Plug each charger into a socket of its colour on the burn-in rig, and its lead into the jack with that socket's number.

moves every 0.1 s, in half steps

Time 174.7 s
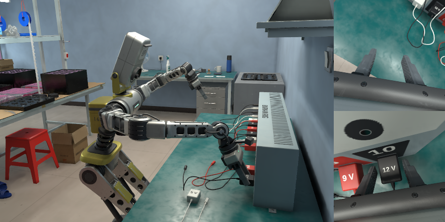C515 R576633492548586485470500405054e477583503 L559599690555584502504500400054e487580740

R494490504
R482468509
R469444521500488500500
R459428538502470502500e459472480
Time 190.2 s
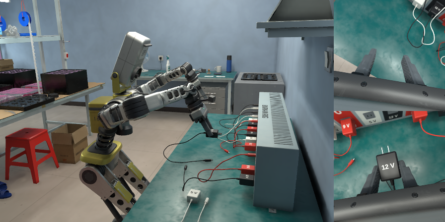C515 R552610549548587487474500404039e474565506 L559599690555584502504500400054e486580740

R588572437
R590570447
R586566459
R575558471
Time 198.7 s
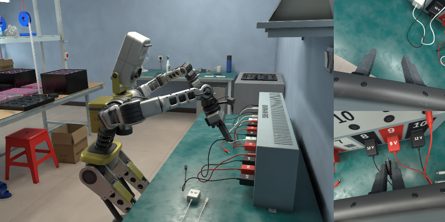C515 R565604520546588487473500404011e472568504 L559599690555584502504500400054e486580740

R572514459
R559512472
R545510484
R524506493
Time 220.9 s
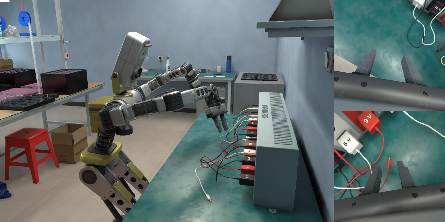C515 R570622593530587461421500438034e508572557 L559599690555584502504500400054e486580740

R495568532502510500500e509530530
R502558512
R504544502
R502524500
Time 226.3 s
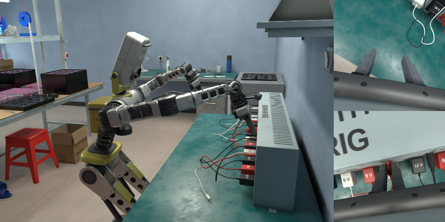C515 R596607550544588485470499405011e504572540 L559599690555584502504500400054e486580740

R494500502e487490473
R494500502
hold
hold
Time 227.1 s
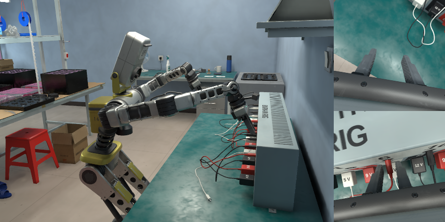C515 R595607550547587486470500405026e502571536 L559599690555584502504500400054e486580740

R498498500
R486480501
R470458499
R446444486498506500500
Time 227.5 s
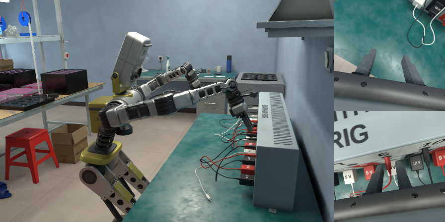C515 R592602550547587486470500405026e500568534 L559599690555584502504500400054e486580740

R429444469498512498510
R418462451500520498500
R412482435500524498500e435484425
R415502427498528496500
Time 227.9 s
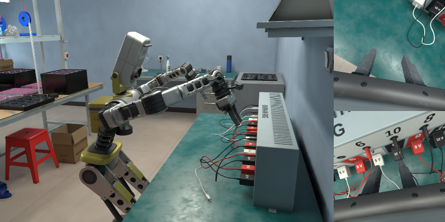C515 R578594542546586480460500408036e488563519 L559599690555584502504500400054e486580740

R417518423498530496500
R419532421496532498500
R421540423496534498500
R427548425496532496500
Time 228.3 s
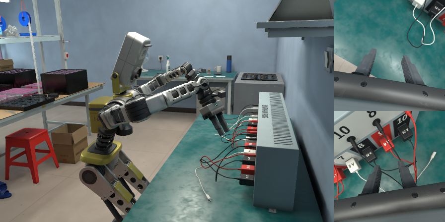C515 R557599524543584466438500422036e474567505 L559599690555584502504500400054e486580740

R431554425496532498500e442526458
R433560427498530498500e443528464
R437564432498528498500e441534466
R442572434496524498500e447538472
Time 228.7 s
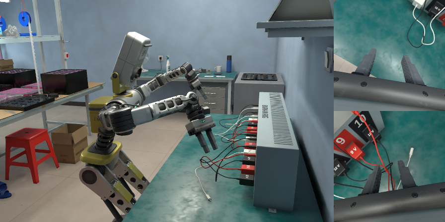C515 R543612508536582455422500438036e461574496 L559599690555584502504500400054e486580740

R450576438496520500500
R462574447498512500500
R474570455500506500500
R487558467
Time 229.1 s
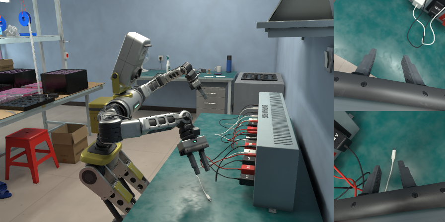C515 R534628496532581450416500446036e451582492 L559599690555584502504500400054e487580740

R497544480
R500524490
hold
hold
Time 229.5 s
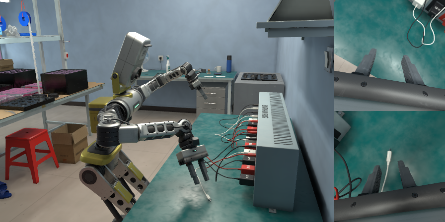C515 R533634493532581450416500446036e450584492 L559599690555584502504500400054e487580740

hold
hold
R506516490
R513532480
R515540475
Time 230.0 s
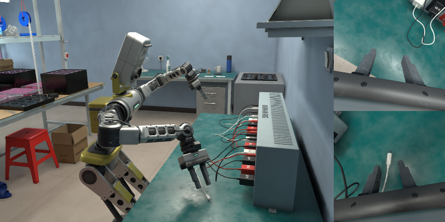C515 R535639490531581450416500446036e451585492 L559599690555584502504500400054e487580740

R517538477
R515534479
R511528482e510498502
R506518488
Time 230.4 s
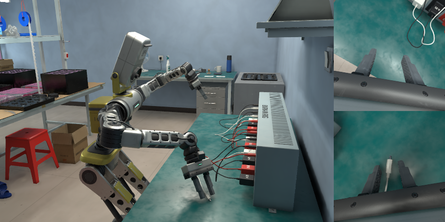C515 R538646486531581450416500446036e453586492 L559599690555584502504500400054e486580740

R504508496500500500464
hold
hold
hold
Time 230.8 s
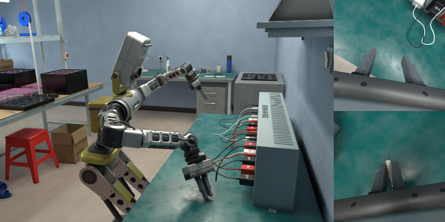C515 R538646486531581450416500446011e454586492 L559599690555584502504500400054e486580740

hold
hold
R484480507
R465458519
R456434540
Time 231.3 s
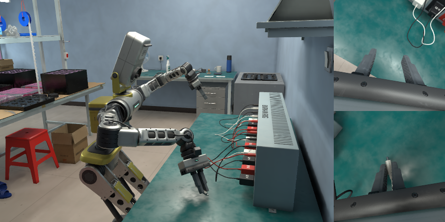C515 R533640489531581450416500446011e450585492 L559599690555584502504500400054e486580740

R456424562
R463422583
R472426597
R490432608500496500500e546460514
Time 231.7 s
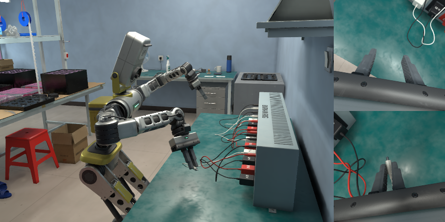C515 R526623507532581451416500446011e449582492 L559599690555584502504500400054e486580740

R504438614500488500500e559450522
R518446619500480502500
R530452619500476502500
R542458618502472500500
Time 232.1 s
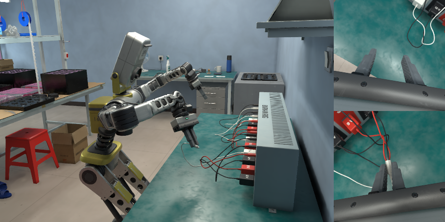C515 R531612533539581456425499433011e464572498 L559599690555584502504500400054e487580740

R552462616502468500500e574458553
R564468612500468500500e574460561
R574472607500466498500e570470565
R586480599502466498500e564484562
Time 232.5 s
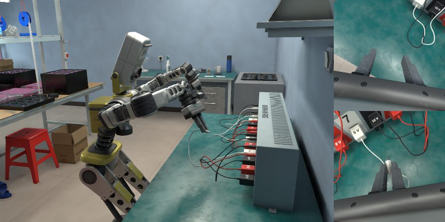C515 R543606554547581465441499419011e481563511 L559599690555584502504500400054e486580740

R597486588502466500500e562494564
R607492574500468500500e558502564
R616496560500472498500e554510564
R623502539500476498500e548516562
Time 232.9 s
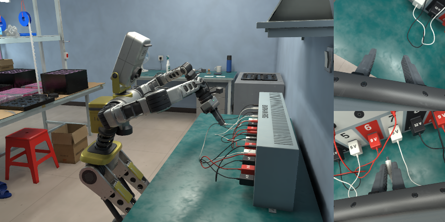C515 R569603573554582478463499407011e494563526 L559599690555584502504500400054e486580740

R625506519500480498500
R614510500500488498500
R597512488
R573510481
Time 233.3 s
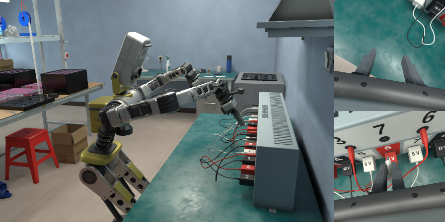C515 R590605574555582483470500404011e503569540 L559599690555584502504500400054e486580740

R553508482
R529504485
R510502492
hold
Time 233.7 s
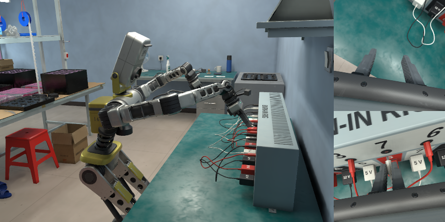C515 R597606571556581483470500404011e505571544 L559599690555584502504500400054e486580740

hold
hold
hold
hold
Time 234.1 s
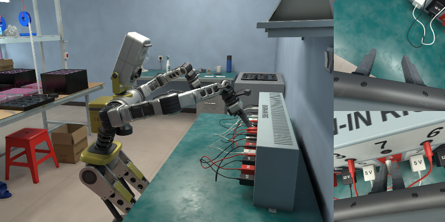C515 R597606571556581482470500405011e505571544 L559599690555584502504500400054e486580740

hold
hold
hold
hold
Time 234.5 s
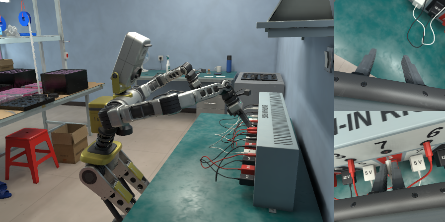C515 R597606571556581482470500405011e505571544 L559599690555584502504500400054e486580740

hold
hold
hold
hold
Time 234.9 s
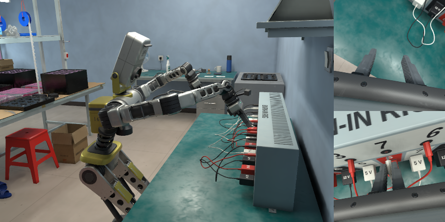C515 R597606571556581482470500405011e505571544 L559599690555584502504500400054e486580740

R506500498
R514500497
R518502497
R516500497
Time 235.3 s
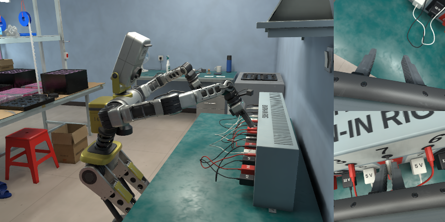C515 R599607571555581482470500405011e506572547 L559599690555584502504500400054e486580740

R514500497
R516500495
R520500495
R524500493
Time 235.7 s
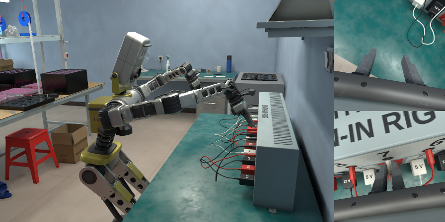C515 R601606570554583482470499405011e507573550 L559599690555584502504500400054e486580740

R528500491
R530502491
R526500491
R522500493
